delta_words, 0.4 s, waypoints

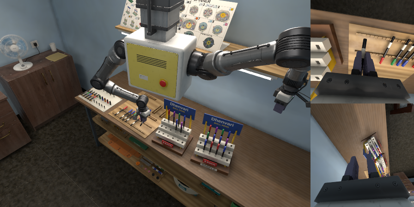R 602 638 740, 0 100 0, -74 0 -67, 24. L -96 1042 1086, 0 100 -2, -74 1 67, 8. Base. Camera 1171, -1 63 78, 100 1 0

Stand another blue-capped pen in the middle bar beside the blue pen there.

R right 0 L right 77 up 33 near 64 tipaway 19 cw 1 tipright 18 close 3
